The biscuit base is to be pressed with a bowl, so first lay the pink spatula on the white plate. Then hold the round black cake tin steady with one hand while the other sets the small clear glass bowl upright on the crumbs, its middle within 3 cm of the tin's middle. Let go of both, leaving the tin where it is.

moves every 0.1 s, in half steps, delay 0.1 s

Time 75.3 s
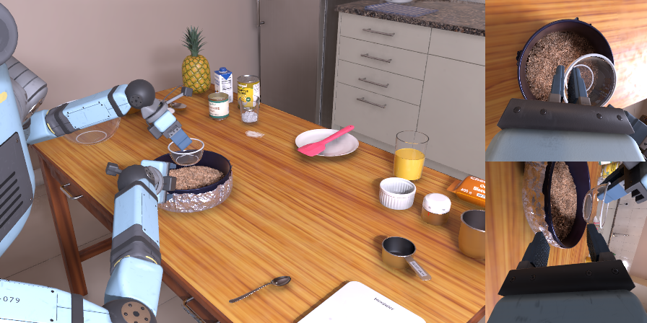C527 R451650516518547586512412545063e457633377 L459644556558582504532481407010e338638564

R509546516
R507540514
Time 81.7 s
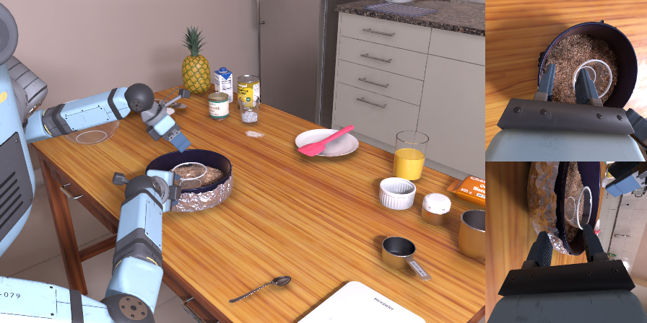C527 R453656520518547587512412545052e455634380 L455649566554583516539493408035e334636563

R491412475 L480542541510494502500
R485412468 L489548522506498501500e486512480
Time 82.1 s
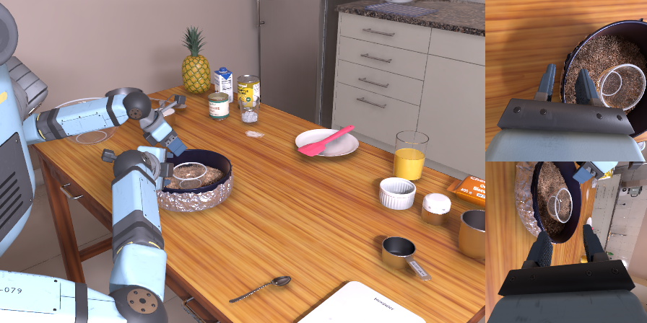C527 R450637513518547587512412545052e460627376 L451657574552582524542500409035e329636559

R483458465 L500520498
R488478479
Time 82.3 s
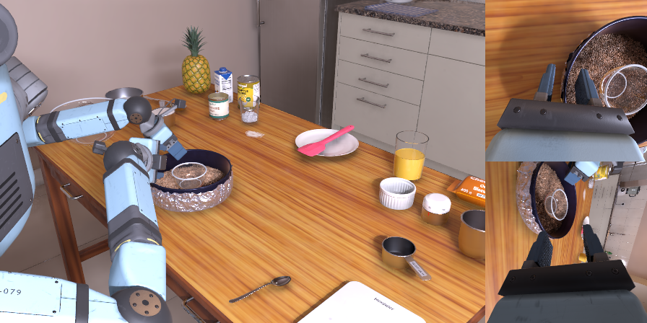C527 R447631509518547587512412545052e463624373 L451660574552582524542500409035e328637558

L500504500
R500500500
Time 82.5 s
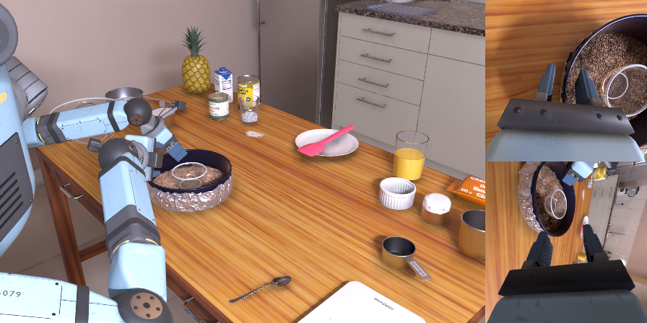C527 R446629507518547587512412545052e463624372 L451660574552582524542500409035e328638558

hold
hold
hold
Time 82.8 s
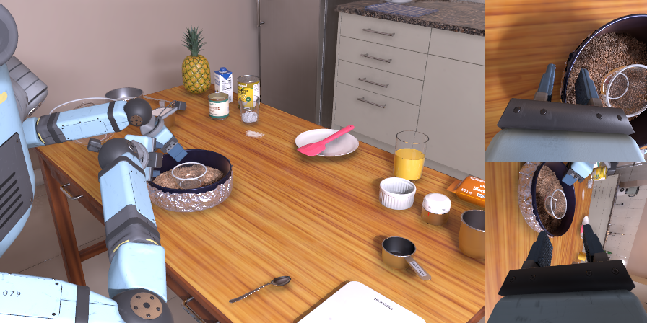C527 R446629507518547587512412545052e463624371 L451661574552582524542500409035e328638558

hold
L498498500
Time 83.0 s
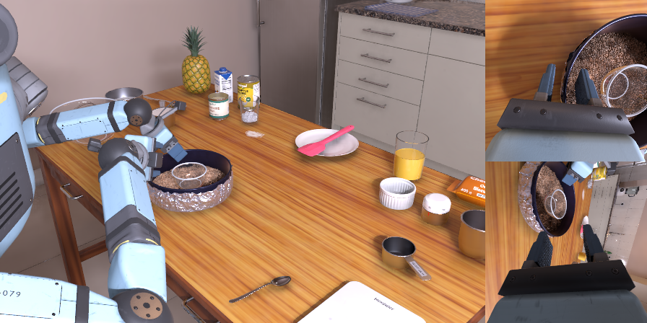C527 R446629507518547587512412545052e463624371 L451661574552582524542500409035e328638558

hold
L500500500
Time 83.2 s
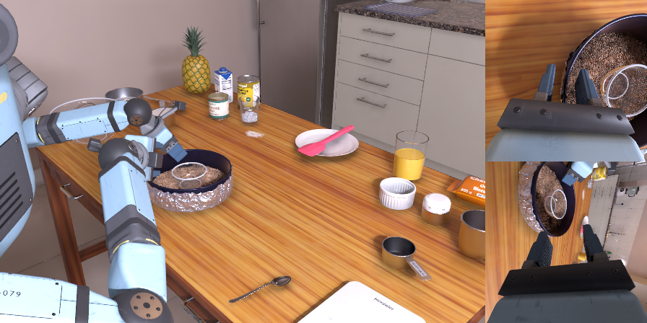C527 R446629507518547587512412545052e463624371 L451660574552582524542500409035e328637558

hold
hold
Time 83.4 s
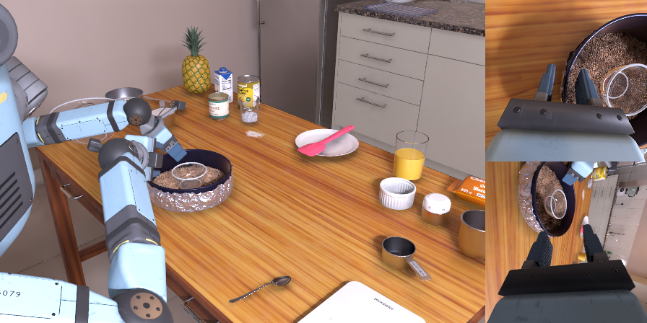C527 R446629507518547587512412545052e463624371 L451660574552582524542500409035e328637558

hold
hold
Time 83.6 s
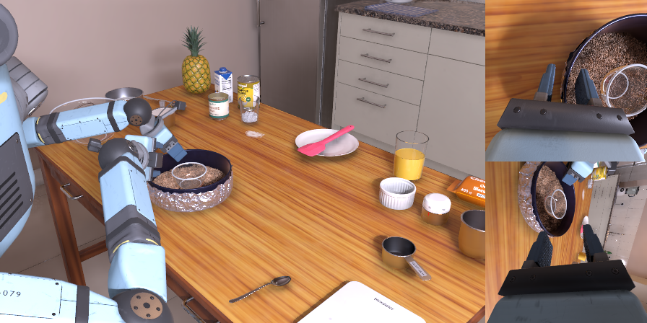C527 R446629507518547587512412545052e463624371 L451660574552582524542500409035e328637558

hold
hold
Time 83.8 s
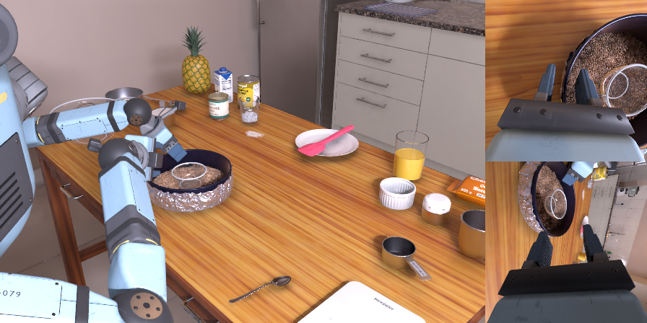C527 R446629507518547587512412545052e463624371 L451660574552582524542500409035e328637558

L500504498500498500464
L500508498
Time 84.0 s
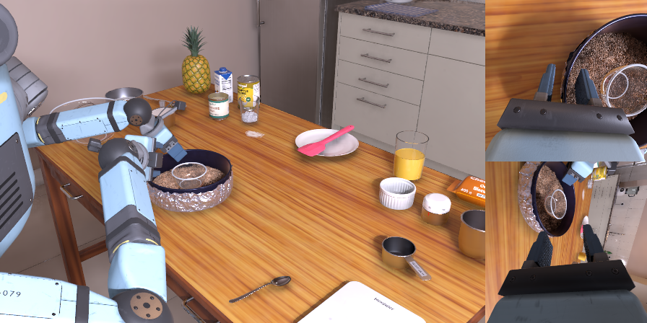C527 R446629507518547587512412545052e463624371 L451660574552582524542500409035e328637558

L500506500
L500504502
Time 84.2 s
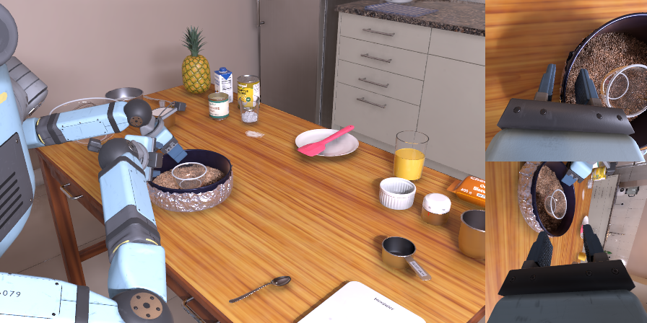C527 R446629507518547587512412545052e463624371 L451661574552582524543500410025e328638557

hold
hold
